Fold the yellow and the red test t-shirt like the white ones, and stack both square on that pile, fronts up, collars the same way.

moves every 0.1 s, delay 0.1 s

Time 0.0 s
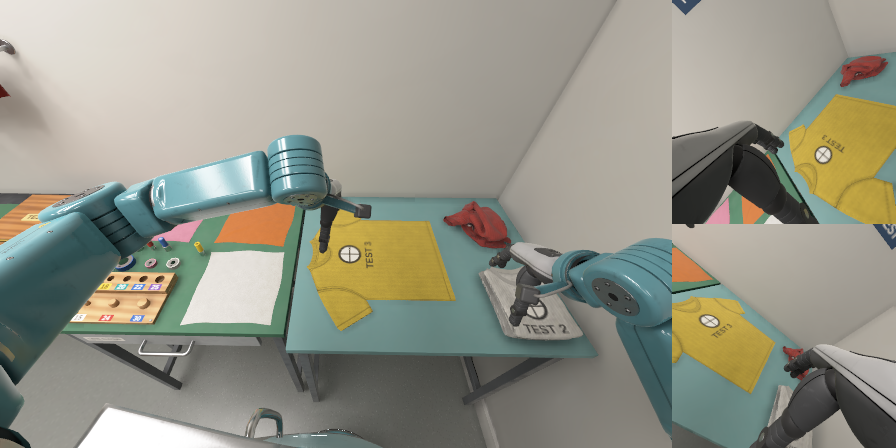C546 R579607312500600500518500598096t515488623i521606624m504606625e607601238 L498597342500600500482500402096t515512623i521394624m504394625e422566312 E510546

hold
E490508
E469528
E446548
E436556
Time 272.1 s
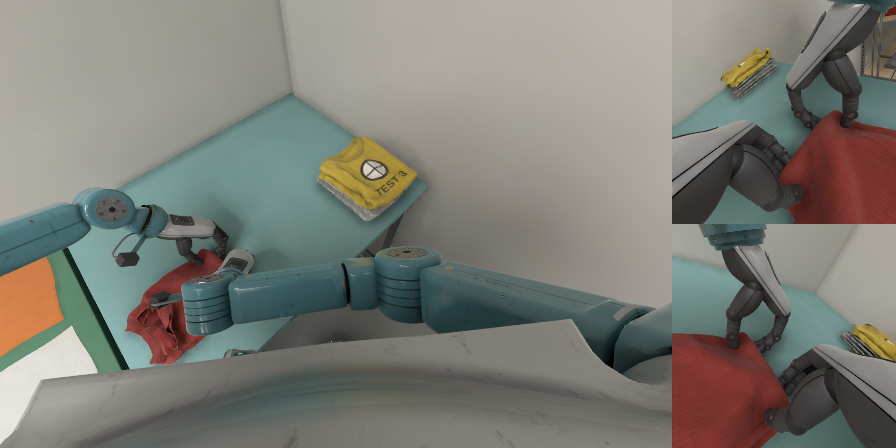C560 R446643295476597493515510598028t515524625i521566625m504568625e527594279 L427643310498597476419484444026t515475624i521434625m504434625e375565253 E494560

Rt500505500i500495500m500496501 Lt500495500i500506500m500504500
Rt500506500i500494500m500496501 Lt500495500i500506500m500504501
Rt500506500i500494500m500495500 Lt500495500i500506500m500504501
Rt500506499i500493499m500494499 Lt500494500i500507500m500505500
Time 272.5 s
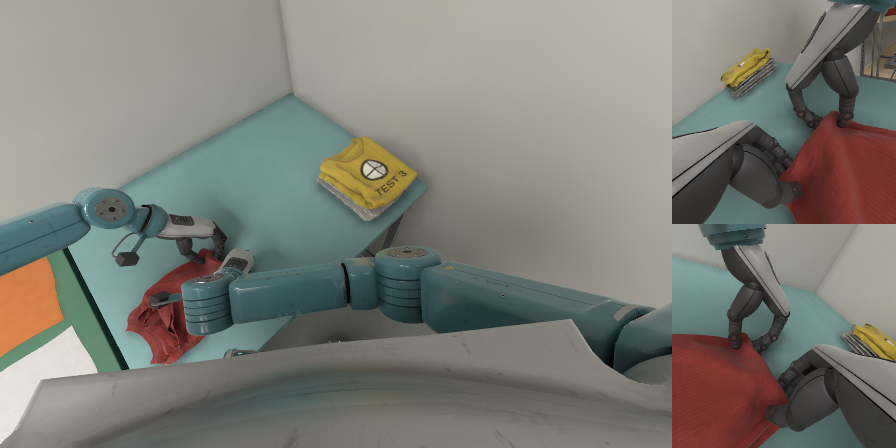C560 R446643295476597493515510598019t516528625i522561626m504563626e527594279 L427643310498597475419484444018t515472625i521440626m504438625e375565253 E494560

Rt500507499i499492499m500494499 Lt500493500i500507500m500506500
Rt500507499i499492499m500495500 Lt500492499i500508499m500506499
Rm500495500 Lt500497499i500509498m500506500
Rt500501499i500492499m500495500 Li500508498m500506500
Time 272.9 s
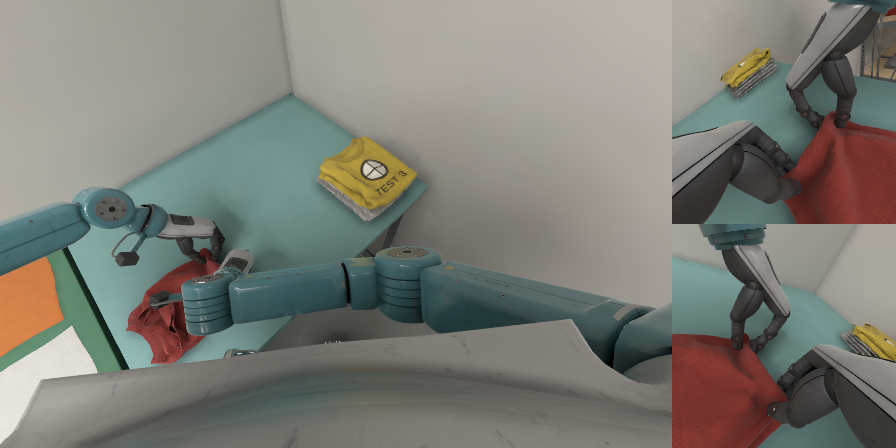C560 R446643295476597494515510598009t515532625i521556626m504556625e527594279 L427643310498597475419484444010t515469626i521445627m504444626e375565253 E494560

Ri500498499m500495500 Lm500506500
Rm500494500 Lm500507499
Rm500494499e499493508 Lt501482495i498511496m500505496
Rt500509498i499493498m500498498e497485517 Lt503468488i497520491m501509494
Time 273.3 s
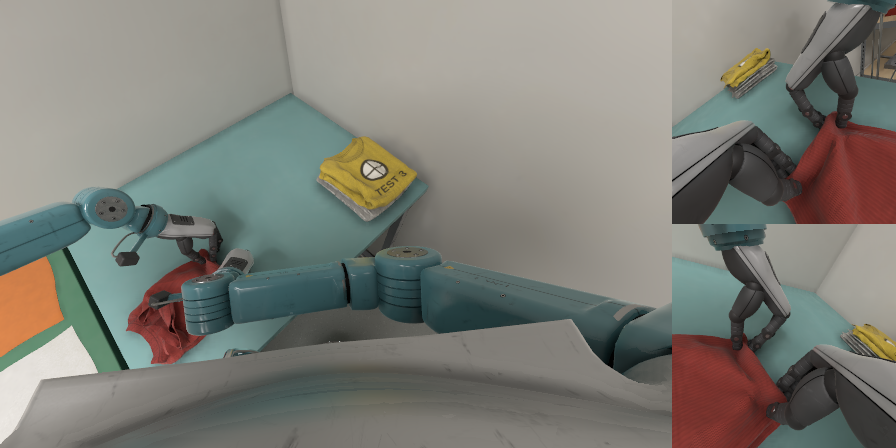C560 R446643295476597494515510598008t515530625i521554626m504552626e527594279 L427643310498597475419484444006t515471625i522450626m504449627e375565253 E494560

Rt502524492i498483493m500494495e496480521 Lt505457479i496527485m501512491
Rt504536484i498475488m501490493e494479520
Rt505540480i498473485m501487492e493478518 Lm500513492
Ri500474486e495483512 Lt505459479i496527485
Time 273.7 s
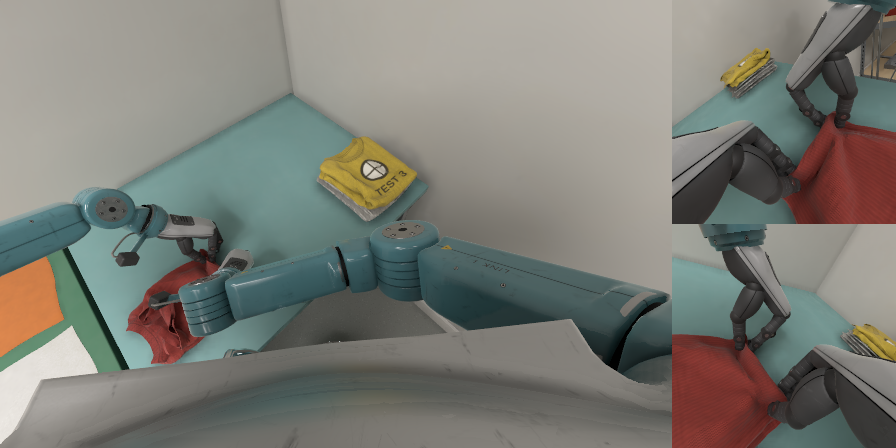C560 R446643295476597494515510598003t515533624i519551625m504551625e526587286 L427643310498597475419484444001t515467625i521451625m505450625e375565253 E494560

Rm499487493 Lm500514492
Ri497474486 Lt505459479i496527484
Rt505539480m500486492
Ri497473485
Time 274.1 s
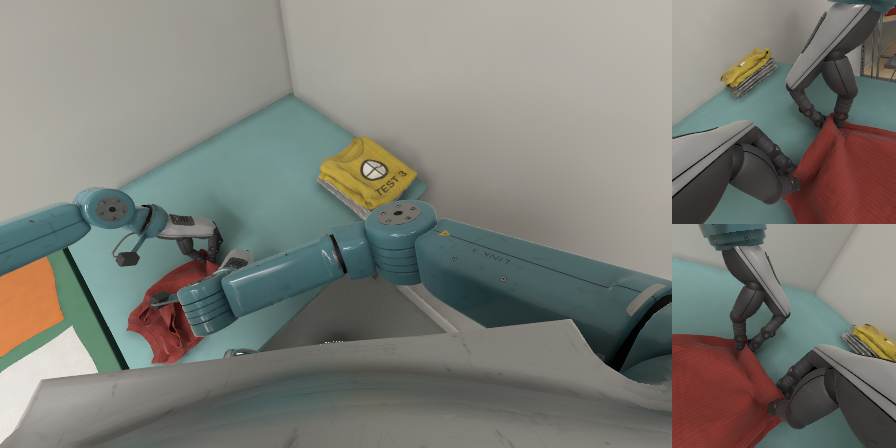C560 R446643295476597494515510598003t516533624i521551625m506551625e524583289 L427643310498597475419484444001t515467625i521451625m504450625e375565253 E494560

Rt504540480 Lt505459479
Rm501486493
hold
Ri496472485
Rt505541480m501486492
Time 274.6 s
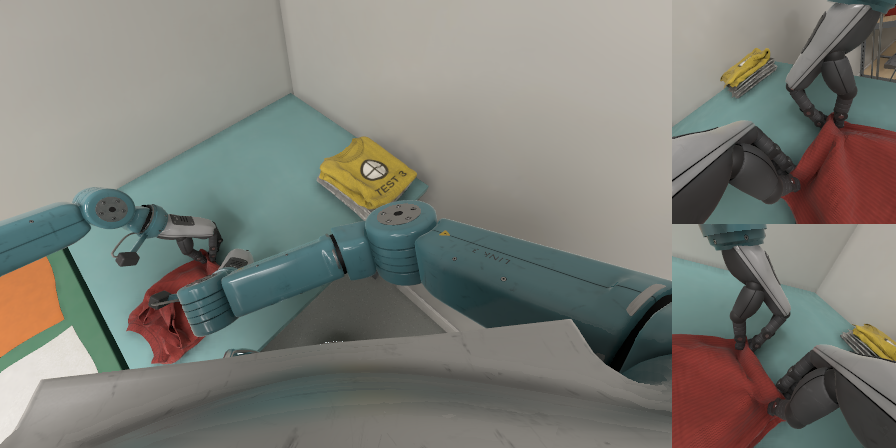C560 R446643295476597493515510598002t516533624i521551626m505550626e524583289 L427643310498597475419484444001t515467624i521451625m504450625e375565253 E494560

hold
Rt505542479m501485492
Ri496472484
hold
Rm502485491
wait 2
Rt506543478i496472484
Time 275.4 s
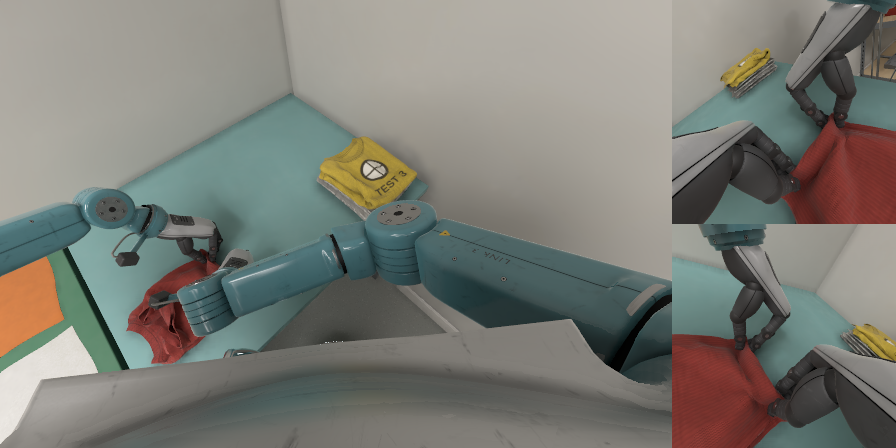C560 R446643295476597493515510598002t515533625i521550626m503549626e524583289 L427643310498597475419484444001t515467624i521450625m504450625e375565253 E494560

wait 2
R500496500 L500496501
R500490500e501501500 L499490501
R499483501e502503499 L499483501
R499478500499500500500e502504498 L499477501
R499473501e501502499 L499473501
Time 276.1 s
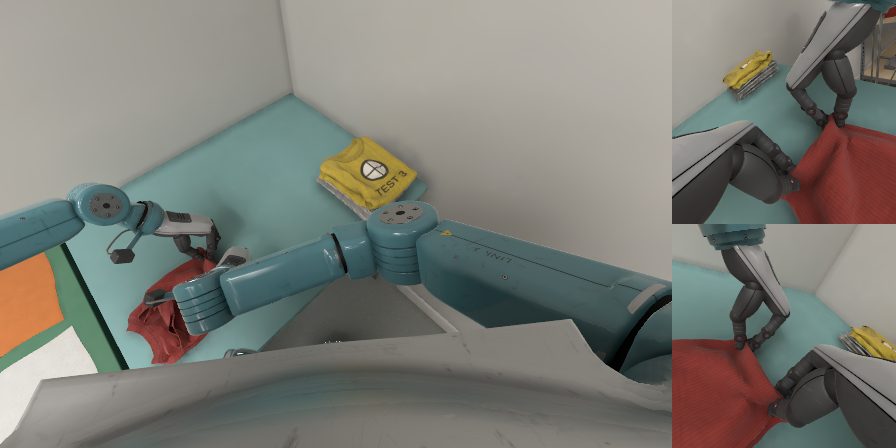C560 R446639295476597493515511598002t515533625i522550626m503549626e525583289 L427639310498597475419484444001t515466624i521450625m504450625e374563252 E494560

R500471501 L499471501
R500470502501499500500 L500470500
R500469502 L499469500501499500500
R500471502501499499500e496484510 L499472500501498499500
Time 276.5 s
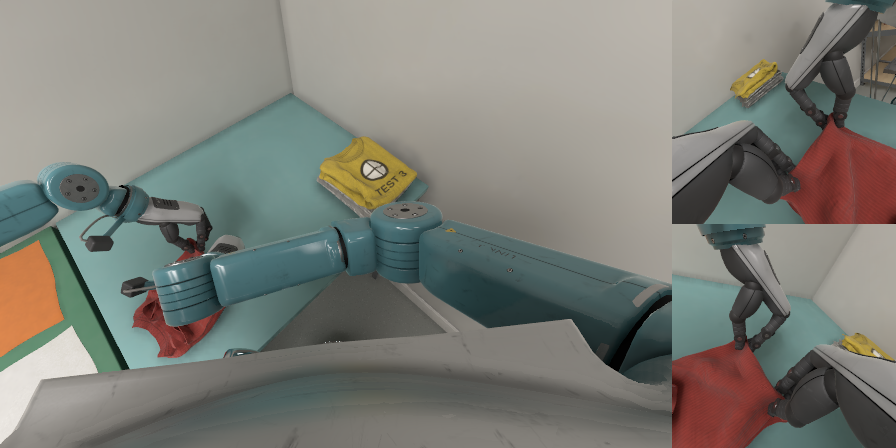C560 R446628295476597493515511598002t515533625i522550626m503549626e525582290 L426627310498597476419484444001t515466624i521450625m504450625e372558251 E494560

R501475501501498499500e497484510 L499475500501498499500
R501480502 L499481500501498500500
R501486501501499500500 L499485500501499500500
R500493501 L500492500
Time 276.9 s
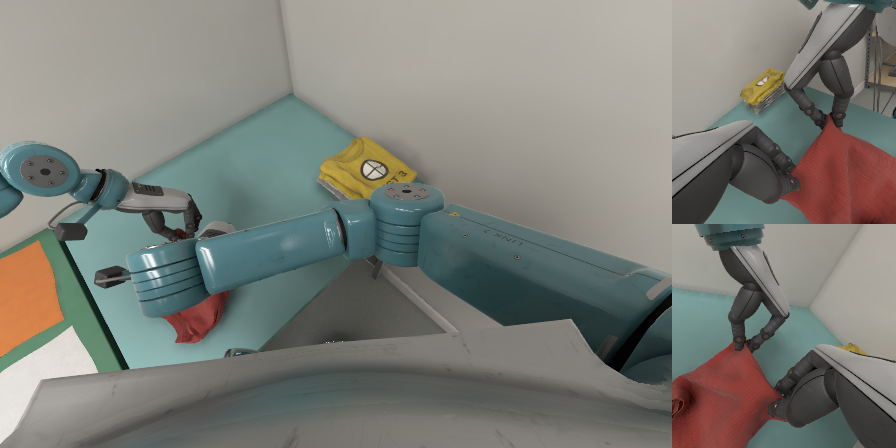C560 R446617296477597494513510599002t515533625i522550626m503549626e524577294 L426617310499597477420485441001t515466624i521450625m504450625e370554248 E494560

hold
R500500500
hold
hold
hold
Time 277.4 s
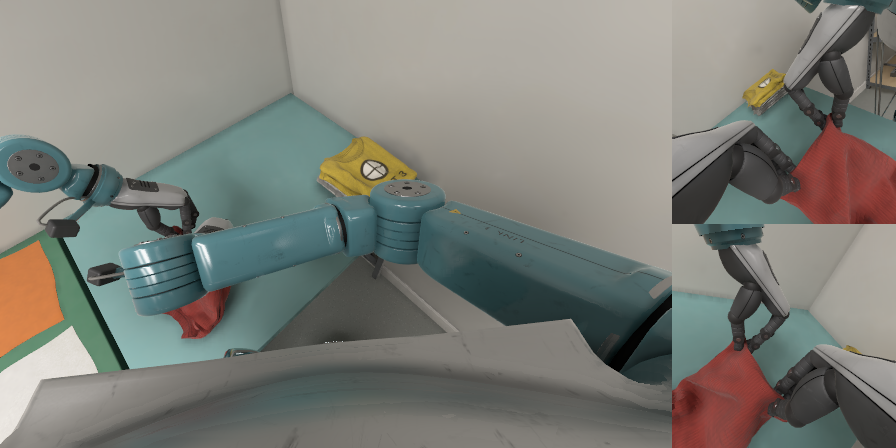C560 R446615296477597494512509599002t515533625i522550626m503549626e524576294 L426615310499597478421486441001t515466624i521450625m504450625e370554248 E494560

hold
R501495501500499499500 L500495501500499500500
R502488502 L501488501501498500500
R503480504502498500500e501485510 L501481502502497500500
R505476506502497499500e502476516 L501476503502496499500
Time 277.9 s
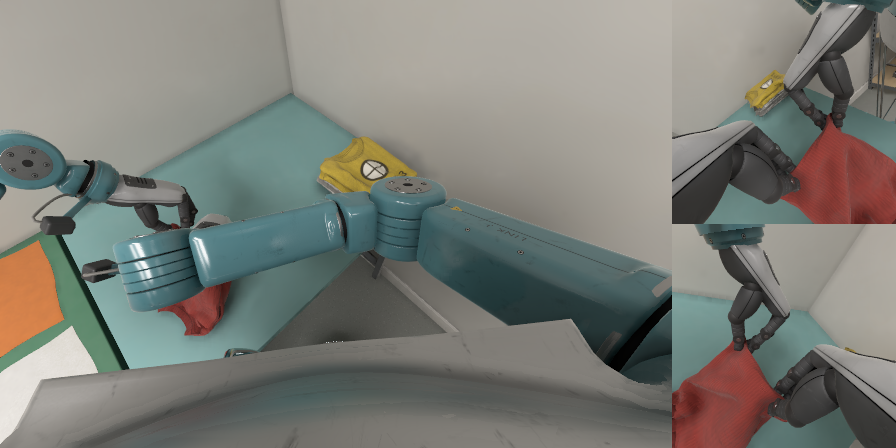C560 R447612297478597494511509599002t515533625i522550626m503549626e524575295 L426612310500598478422486439001t515466624i521450625m504450625e370553248 E494560

R506472509503496499500e503468519 L503472505503495499500
R507470510503495499500e505463520 L504470506504494499500
R508469512504494498500e507459519 L504469507504493499500
R509471515504494498500e510457518 L505471508505493498500
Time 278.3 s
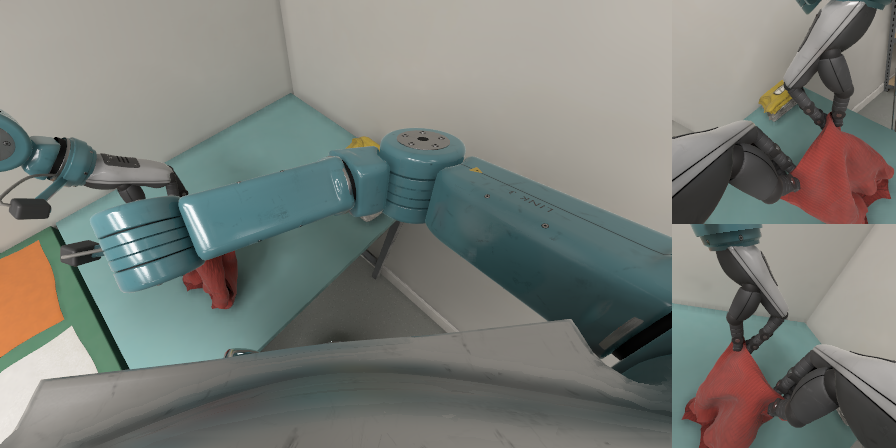C560 R449600301479598497505504600002t515533625i522550626m503549626e525563302 L428600312502599483426490433001t515466624i521450625m504450625e369549246 E494560

R510473518505493498500e513457516 L506473510506492498500
R512476521505492498500e517464514 L507476512506490498500
R512479523506492498500e520474512 L508479514506489498500
R512482525506491498500 L510482515507489498500
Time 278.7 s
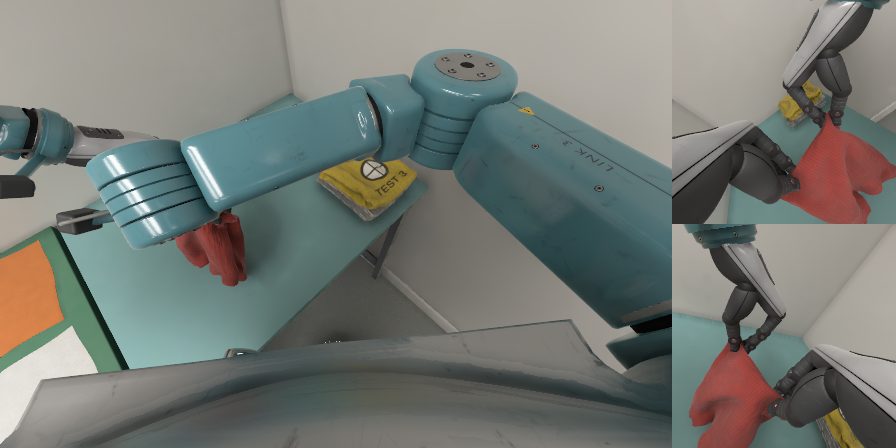C560 R454589309482598503495496600001t515533625i522550626m503549626e531546309 L430589317506599492436498424001t515466624i521450625m504450625e368547246 E494560

R513484527506491497500 L510484515508489498500
R513485529506491497500 L510485515508489498500
R512487529507491498500 L510487516507489497500
R512488529507491498500 L510489517507489497500
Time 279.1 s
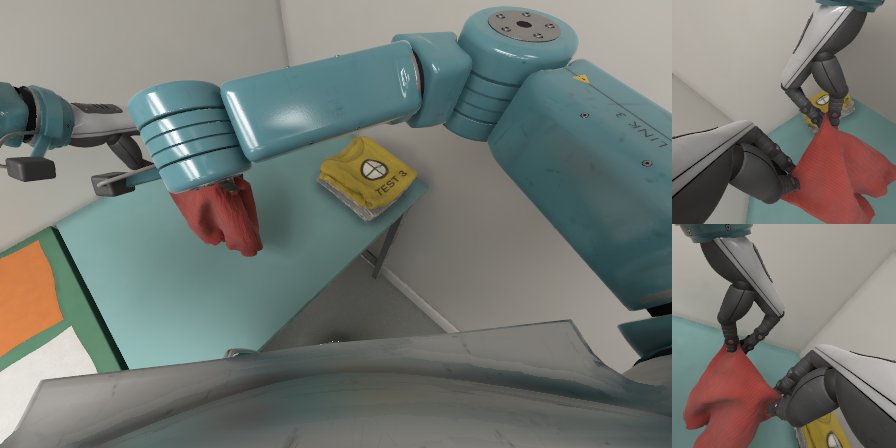C560 R459583320485598509482488598002t515533625i522550626m503549626e540540313 L435583324510599504449508415001t515466624i521450625m504450625e369546248 E494560

R513490529506491498500 L511491517508489498500
R513490530506491498500 L511491517508489499500
R513492531507491498500 L512492517508489498500
R513494531507491498500 L513493518508489498500
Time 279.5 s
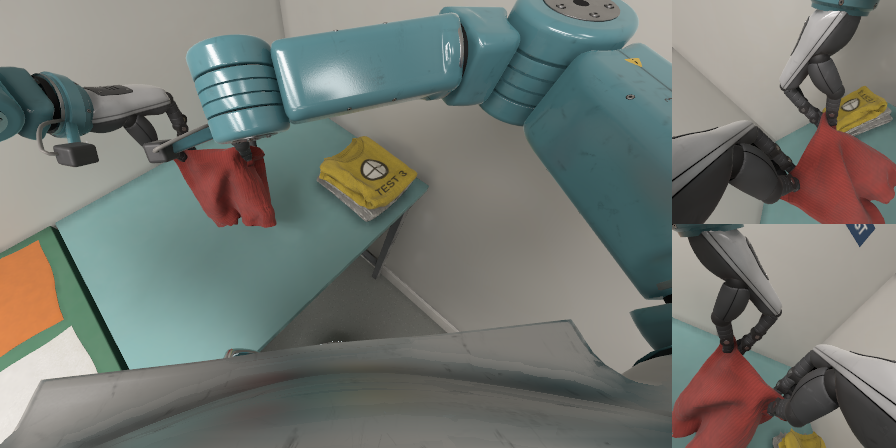C560 R464578333487598516469480593001t515533625i522550626m503549626e550537315 L439578332511598516463519409001t515466624i521450625m504450625e371548253 E494560

R513495531507491498500 L514495518507488498500e510507520
R513495531507490497500 L515496518508488498500e511507521
R512495531507490497500 L516496518508488498500
R511496531507490498500 L516496517508488498500
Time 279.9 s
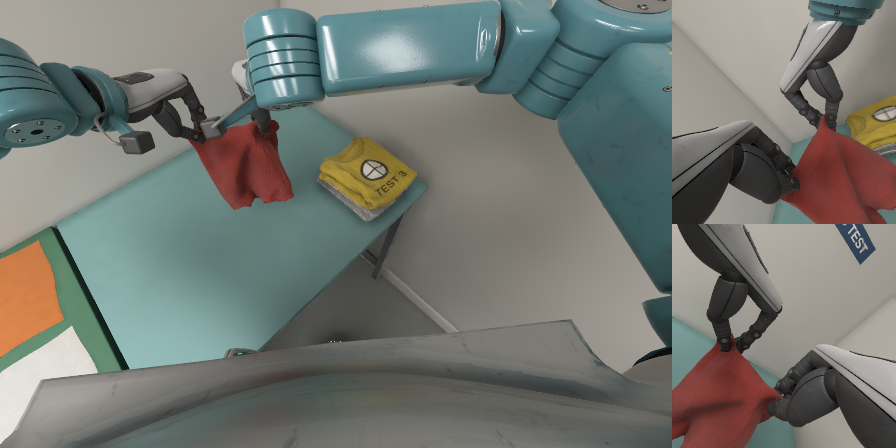C560 R470576346488596524455473585001t516533625i522550626m503549626e559536315 L445576340510595528479530407001t515466624i521451625m504450625e375551261 E494560

R511496531507490498500 L516496518509487497500
R512497531507490498500 L516497519509487497500
R512497532507491498500 L517497519508488498500
R513497532507491498500 L518497520508489498500
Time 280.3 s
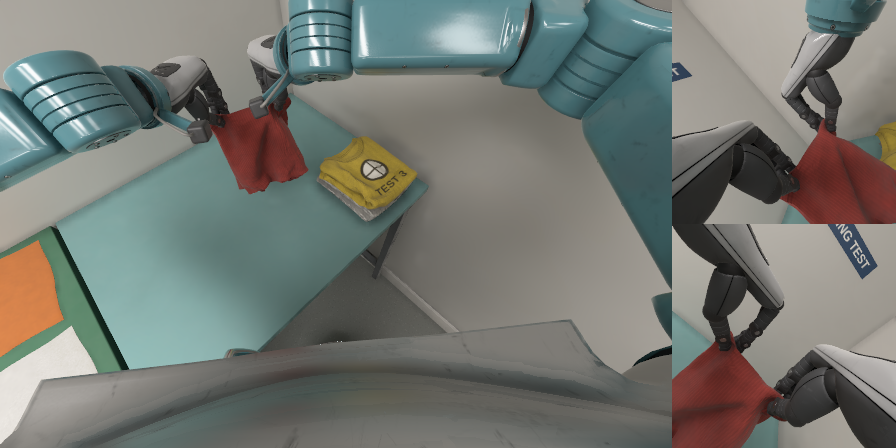C560 R474574359487594532443467575001t516533625i522550626m503549626e567536315 L452575348508591541498541409001t515466624i521451625m504450626e382556272 E494560

R514498531506492498500e513496498 L519498521507490498500
R516499530505493498500 L520499521506491499500
R518499530505494499500 L521499521505493499500
R519500529504495499500 L521500522504495499500
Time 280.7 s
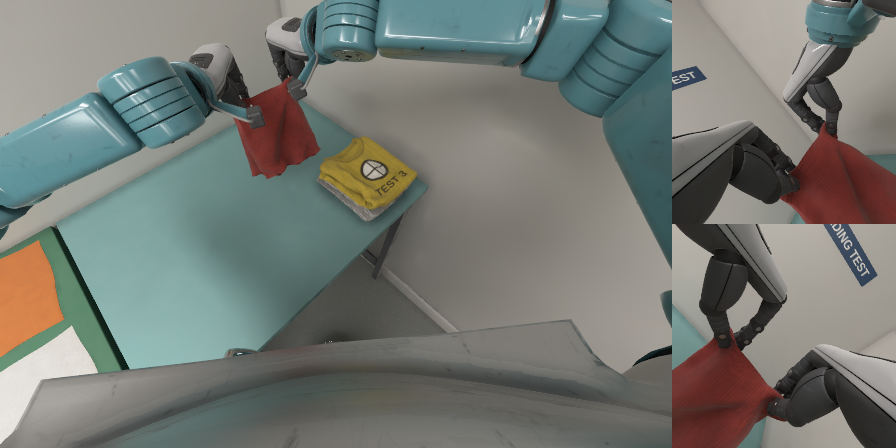C560 R480574372486591538434463565001t516533625i522550626m503549626e572535315 L460574357504587550511549414001t514466624i521450625m504450626e393561282 E494560

R521500528503497499500 L521501523503496499500e527501519
R521500528502497499500 L521501523503496500500
R521501528502497499500 L522500523503496500500
R522500528502497500500 L523500523502497500500
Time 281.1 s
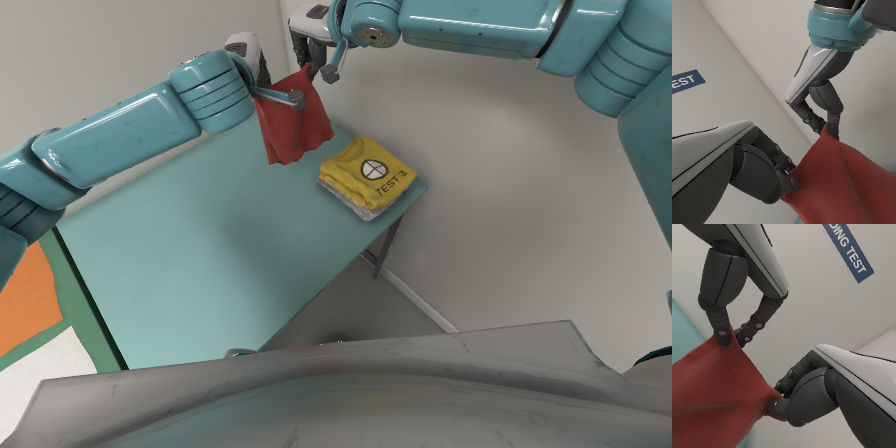C560 R488574384485590540430461560001t516533625i522550626m503549626e576535314 L469574367501584554517553417001t514466624i521450625m504450626e405562290 E494560

R523500527502498500500 L523500524502497499500
R523500527502499499500e501496499 L522501524502498499500
R521501524502499499500e499497500 L521501523501499500500
R519501521 L519501520501499500500
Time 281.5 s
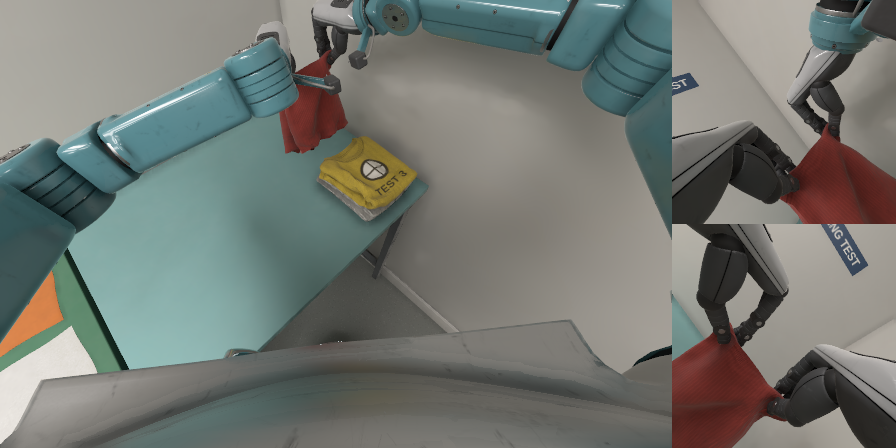C560 R498574395484589543428460557001t516533625i522550626m503549626e577534313 L479574377500583556521555419001t514466624i521450626m504450626e418563296 E494560

R516502516 L515501516
R511502512 L510501511
R505501506 L504500506
L501500502
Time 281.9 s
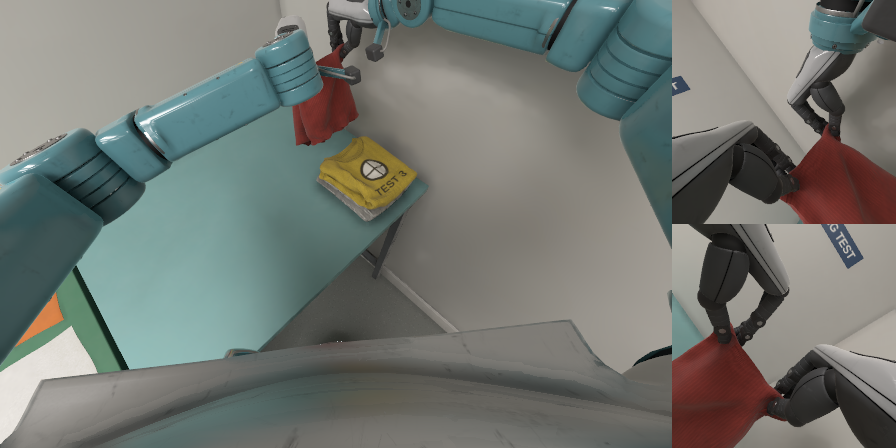C560 R503574401484589543428460556001t516533625i522550626m503549626e576535314 L485574383499582557522556420001t514466624i521450626m504450626e427562298 E494560

hold
hold
hold
hold
hold
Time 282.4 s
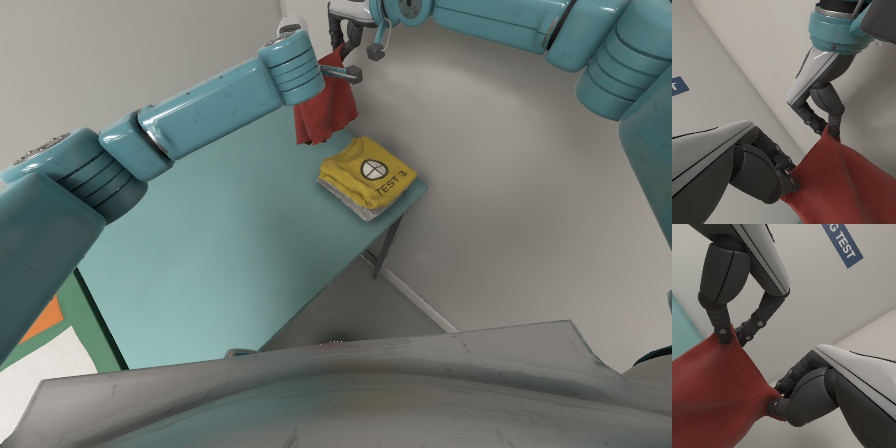C560 R504574401484589543428460556001t516533625i522550626m503549626e576535314 L485574383499582557522556420001t514466624i521450626m504450626e428561299 E494560

hold
hold
hold
hold
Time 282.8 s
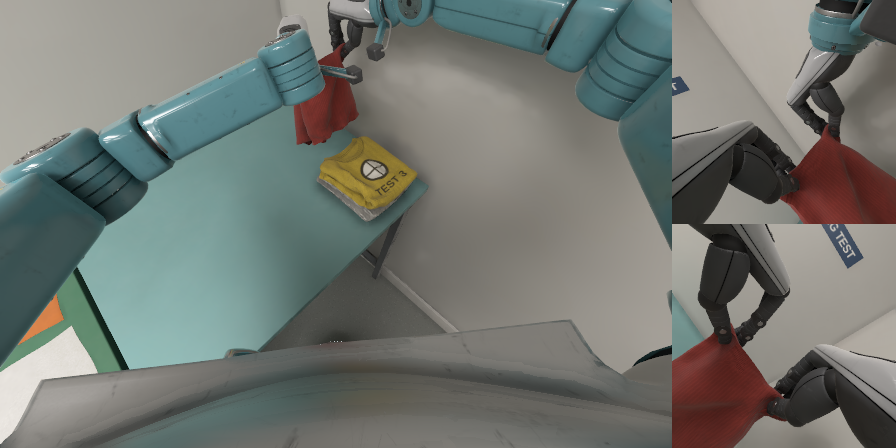C560 R504574401484589543428460556001t516533625i522550626m503549626e576535314 L485574383499582557522556420001t514466624i521450626m504450626e428561299 E494560

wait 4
R499505500 L498504500
R499510501 L498509501
R499516501500499501500 L498515501500501501500e497503498
R499519500 L499519501
R501521498 L501521499501500502500
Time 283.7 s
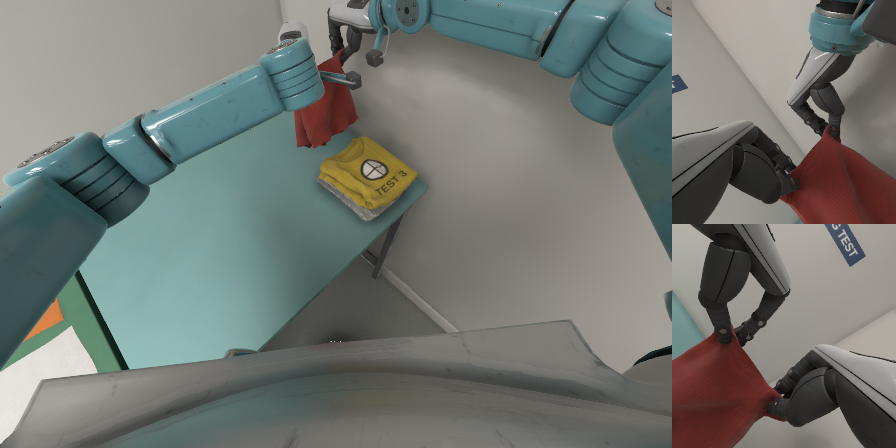C560 R503578402484589543427459556001t516533625i522550626m503549626e576537314 L485578384499582557522556420001t514466624i521450626m504450626e428563298 E494560

R505522495501500501500 L505522495
R511519490 L510518490501500501500
R515515485501500501500 L514514485501500501500
R517510482 L516509482
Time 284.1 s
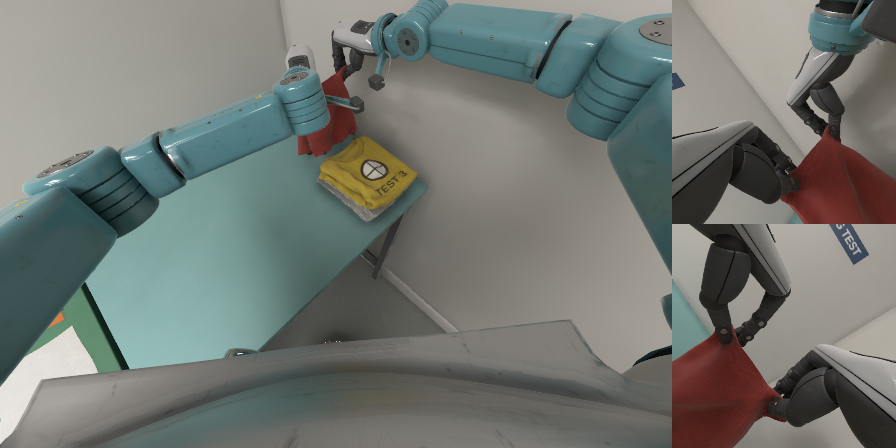C560 R506586400482588544428458555001t516533625i522550626m503549626e579542313 L487586382498581558521558421001t514466624i521450626m504450626e430567297 E494560

R517507481500499501500 L517507481500500501500
R517506481500499501500 L517506481e509504500
R518506481500500501500 L517506481500500501500e509503500
R518507481500500501500 L517506482501500501500
